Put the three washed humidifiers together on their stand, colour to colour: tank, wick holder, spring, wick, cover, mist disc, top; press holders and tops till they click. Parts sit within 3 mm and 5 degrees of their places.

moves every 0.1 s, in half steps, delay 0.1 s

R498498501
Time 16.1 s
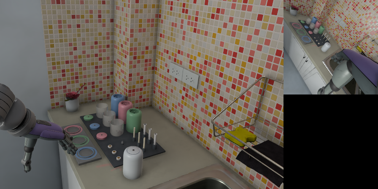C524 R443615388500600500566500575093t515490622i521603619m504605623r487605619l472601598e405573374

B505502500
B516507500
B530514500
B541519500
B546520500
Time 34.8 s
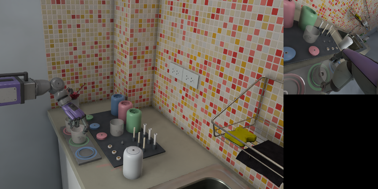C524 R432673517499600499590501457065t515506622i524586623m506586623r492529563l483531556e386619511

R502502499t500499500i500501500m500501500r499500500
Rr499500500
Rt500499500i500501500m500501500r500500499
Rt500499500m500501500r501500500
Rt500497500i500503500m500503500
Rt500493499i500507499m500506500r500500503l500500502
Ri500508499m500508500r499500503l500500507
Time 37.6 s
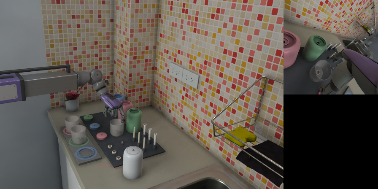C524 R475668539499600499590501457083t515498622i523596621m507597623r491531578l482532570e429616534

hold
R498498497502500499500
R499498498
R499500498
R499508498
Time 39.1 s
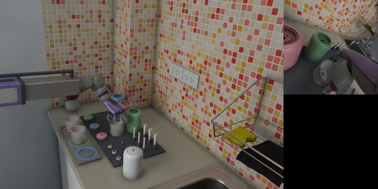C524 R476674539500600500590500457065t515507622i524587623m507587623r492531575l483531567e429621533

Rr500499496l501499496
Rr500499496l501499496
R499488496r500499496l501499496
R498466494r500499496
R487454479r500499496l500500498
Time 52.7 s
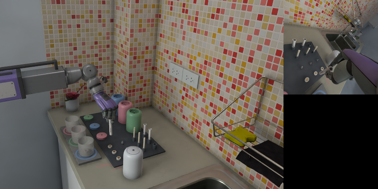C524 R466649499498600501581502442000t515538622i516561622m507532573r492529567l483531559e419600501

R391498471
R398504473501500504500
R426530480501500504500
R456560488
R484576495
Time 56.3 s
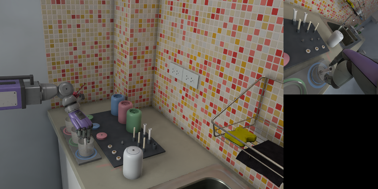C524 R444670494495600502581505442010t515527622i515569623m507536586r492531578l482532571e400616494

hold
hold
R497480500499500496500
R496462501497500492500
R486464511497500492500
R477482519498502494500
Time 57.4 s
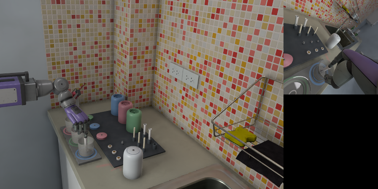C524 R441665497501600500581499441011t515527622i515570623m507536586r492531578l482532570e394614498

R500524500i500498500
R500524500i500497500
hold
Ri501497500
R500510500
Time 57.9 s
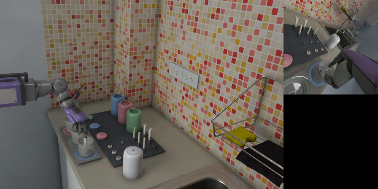C524 R441665497503600499581497441011t515527622i515569623m507536586r492531578l482532570e394615498

R500486500502498506500
R522472506502496506500i500496499
R556470516502492503500i500499500
R588482525501486502500i499501500
R601494530501484502500i500502500
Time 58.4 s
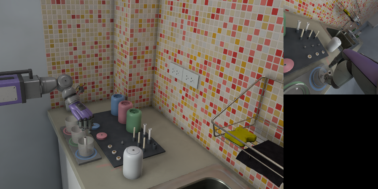C524 R450661500500600500584500446009t515527622i515567623m507536586r492531578l482532570e403610499

R607498530500482500500
R605500532502482499500
R604500530502482499500
R604500530502484499500
R605502532500482497500
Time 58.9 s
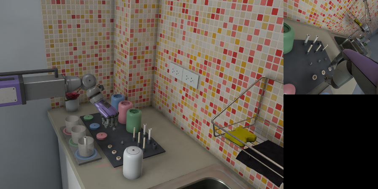C524 R477661508499600500591501459010t515527622i515568623m507536586r492531578l482532570e427610505

R607502530500482497500
R605502532500482497500
R605500532502482499500
R604500530502482499500
R604500530500482497500
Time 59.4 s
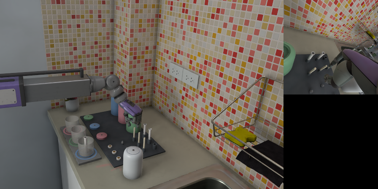C524 R503662516499600500596501474010t515527622i515568623m507536586r492531578l482532570e453611510

R589506526500486497500
R563516518500490497500
R533518511502494499500
R511510504
hold
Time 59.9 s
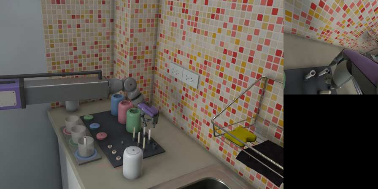C524 R518665520499600500598501481010t515527622i515568623m507536586r492531578l482532570e466614512

R498498497
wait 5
R497496500
hold
hold
hold
R499512498
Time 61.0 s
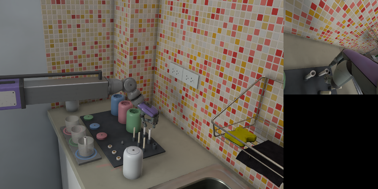C524 R517665520500600500598500481010t515527622i515568623m507536586r492531578l482532570e466614512

R499526498t500501500i500497500
R499534498t500505500i500494499
R499530498
R499518498t500504500
Rt500504500i500501500
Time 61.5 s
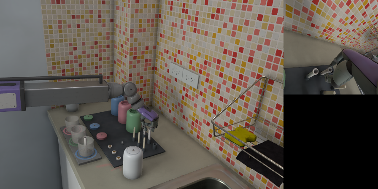C524 R517672520500600500598500481003t515531622i516562622m507536586r492531578l482532570e466620512

Rt500504500
Rt500504500
Rt500504500i500501500
Rt500504500i500501500
Rt500504500i499506501
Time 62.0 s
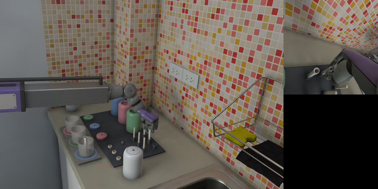C524 R517672520500600500598500481000t515537622i516564622m507536586r492531578l482532570e466620512

Rt500504500i499506501
Rt500504500
Rt500504500i500502500
Rt499505500
Rt500504498i501493499r500500499
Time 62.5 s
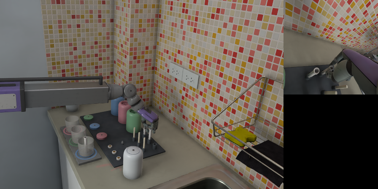C524 R517672520500600500598500481000t515540623i515570623m507537587r492531578l482532570e466620512

Rt499502499i500496500r499500500
Rt500504499i501494499
Rt500501499i500501500
Rt500506497i500497499m500499498r500500498l501500499
Rt500508496i500496499m500498496r501499496l502499496
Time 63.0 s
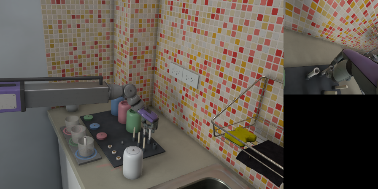C524 R517672520500600500598500481000t516540623i515566623m507537587r491531578l482532570e466620512

Ri501495499m500498496
Rm500498496r500499496l502499496
Rt500506498m500498496r500499496l501499496
Rm500498496r500499496l501499496
Rm500498496r500499496l501500497
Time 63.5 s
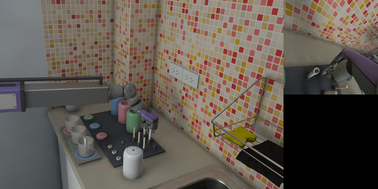C524 R517672520500600500598500481000t516541621i516565622m506536583r492530573l483530564e466620512

R499492498m500498496r500499496l501500498
R499472498
R497450500m500499496r500499496l500501498
R494432499500502500500
R492424499500504500500m500499496r500500497
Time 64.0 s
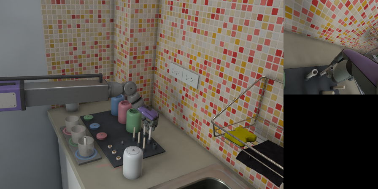C524 R517666520500600500598500481000t516541621i516565622m506535580r492528569l483530560e466613512

R479428498500506500500m500499496r500500498
R462434498499508498500
R430448497500510500500t501506498m500499496r500501498
R405462496500512500500
R389482495500514500500
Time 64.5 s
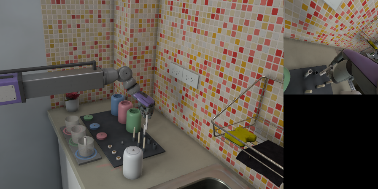C524 R507650520500600500597500475000t516541621i516565622m506534575r492529567l483531559e454601513

R385494495500518500500
R383502497498520501500
R386502497498520501500
R404502498500516503500
R429502498501512502500
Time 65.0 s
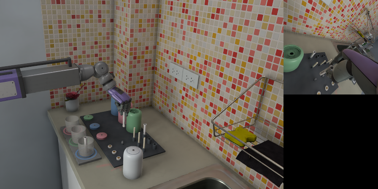C524 R480649519501600500592499460000t516542621i516565622m506533574r492529566l483531559e428601515

R460500497
hold
R497498500
hold
hold
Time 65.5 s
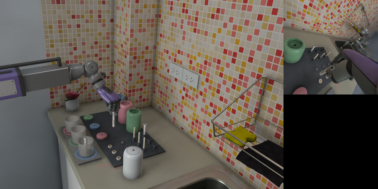C524 R473650519500600500590500457000t516542621i516565622m506533574r492529566l483531559e424601515

R474498499
R446498498
R415498496
R396498494
R388498496
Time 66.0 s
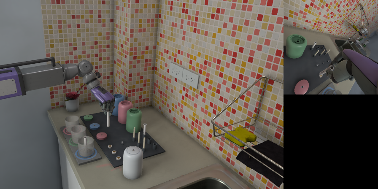C524 R461650519500600500590500457000t516542621i516565622m506533574r492529566l483531559e410601513

R386496497500500500500
R387496499
R392502498500500500500
R420530497
R453562497
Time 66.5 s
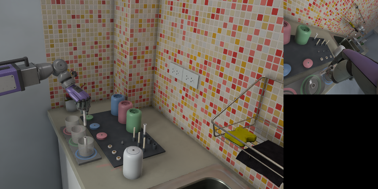C524 R433650518502600500590499457000t516542621i516565622m506533574r492529566l483531559e385603511

R482578499
R496574498
R502554499
R502534499
R500522500
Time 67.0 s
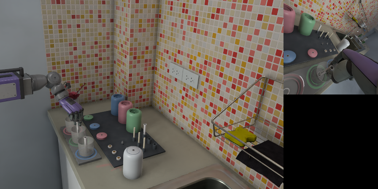C524 R430666518501600500590499457000t516542621i516565622m506533574r492529566l483531559e383615511

R499518498
R499510498
hold
hold
hold
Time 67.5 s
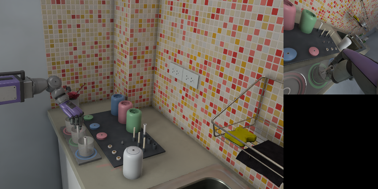C524 R430669518501600500590499457000t516542621i516565622m506533574r492529566l483531559e383617510

hold
hold
R502500499
hold
hold
Rt501504498i500495499m500499499r499500498l501500500
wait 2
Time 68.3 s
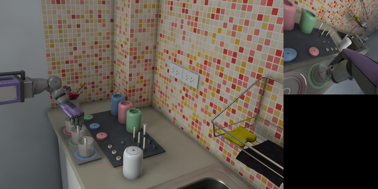C524 R430670518501600500590499457000t516541621i516565622m506533573r492529566l483531559e384617511

Rt500503499i500498500r500500499
Rt500501500i500501500m500501500r501500500l500500501
Rt499500500
Rt500499500i501501500
Rt500499500i500501500r499500500
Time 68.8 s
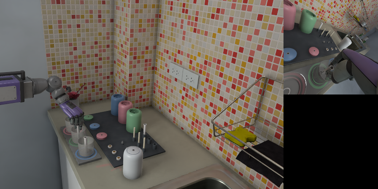C524 R430670518501600500590499457000t516540622i516566622m507534573r493529566l483531559e384617511

Rt500498500i500502500
Rt500497500i500503500
Rt500494500i500504500m500500505r500500503l500500503
Rt499491500i499504500m500501506r500500505l500500506
Rt499491500m500502510r500500506l500501505
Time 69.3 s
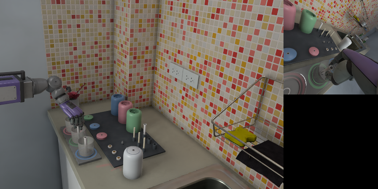C524 R430670518501600500590499457003t516534622i516570622m507534577r492529569l482531562e384617511

Rt499493500r499500505l500501507
Rm500501506r499501503l500501506
Ri500499500m500501503r499501503
Ri500498501m500501503r500501502
Rr500501502l500501502
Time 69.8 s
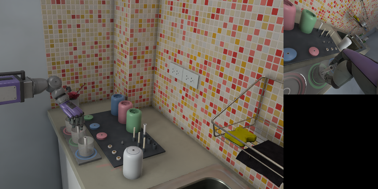C524 R430670518501600500590499457011t515527622i515571623m507536585r491530577l482532569e384617511

Ri500497500l500501502
R500496497
R500480497
R497466500
R486466505
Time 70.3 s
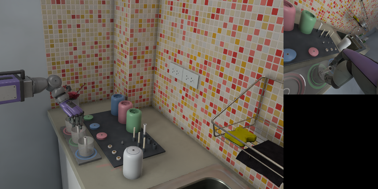C524 R430666518501600500590499457010t515527622i515568623m507536587r491531578l482532570e383615510

R476482511498500501500
R480500510
R489514506
R496522501
R499520498
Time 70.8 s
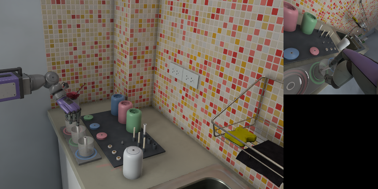C524 R426666520501600499590499457009t515527622i515567622m507536587r491531578l482532570e380615512

R499518498501500502500
hold
Ri500503501
Ri499504501
hold
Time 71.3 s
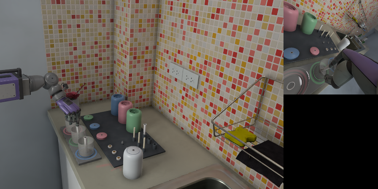C524 R426666520502600500590498457009t515527622i515566623m507536587r491531578l482532570e380615512

R502500499i499505500
R503474500
R527462503500498503500i499505500
R565466507501494502500i500502500
R599484509501492502500i500499500
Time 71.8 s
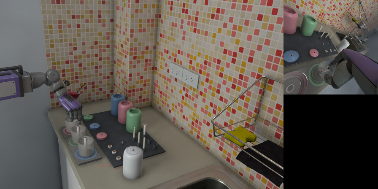C524 R431661521500600500591500458011t515527622i515570623m507536587r491531578l482532570e385611513

R616494512500490500500i500498500
R618500515500490500500
R618502515500490497500
R617502513500490497500i500499500
R617500513500490497500
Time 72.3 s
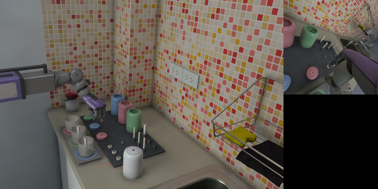C524 R460661524499600500594500466010t515527622i515568623m507536587r491531578l482532570e412610517

R617500513502490499500
R618500512502490499500
R617500513500488497500
R617500513500488497500
R615502515500490497500
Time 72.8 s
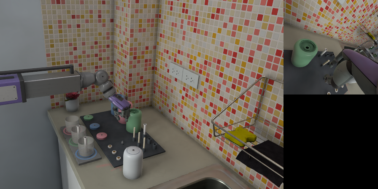C524 R489661528500600500597500475010t515527622i515568623m507536587r491531578l482532570e440611520

R617502513502490499500
R598506512502492499500
R570516508500494497500
R539518506500496497500
R516510501
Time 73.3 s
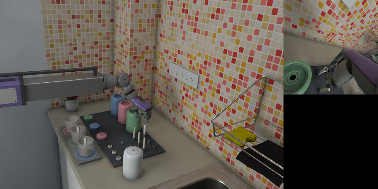C524 R511665531500600500598500481010t515527622i515568623m507536587r491531578l482532570e460613522

hold
hold
hold
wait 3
R496498498
hold
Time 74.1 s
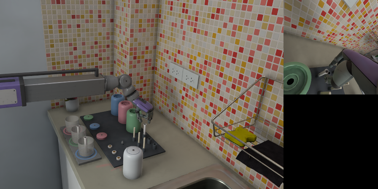C524 R512665531500600500598500481010t515527622i515568623m507536587r491531578l482532570e461614522

hold
hold
R499510498
R499524498t500501500
R499532498t500504500i500497500
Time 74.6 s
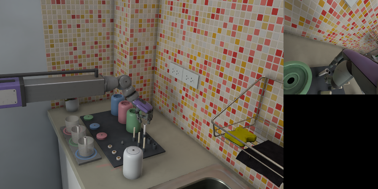C524 R511667531500600500598500481010t515527622i515568623m507536587r491531578l482532570e460616521

R499530498
R499518498t500504501i500497500
Rt500504500i500496499
Rt501504500i501495499
Rt500505500i500498500
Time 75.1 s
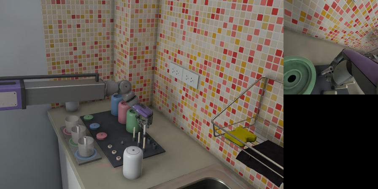C524 R511672531500600500598500481001t515533622i516562622m507536587r491531578l482532570e461620521

Rt500504500i500502500
Rt500504500
Rt500504500i500499500
Rt500504500i501496499
Rt500502500i501495499
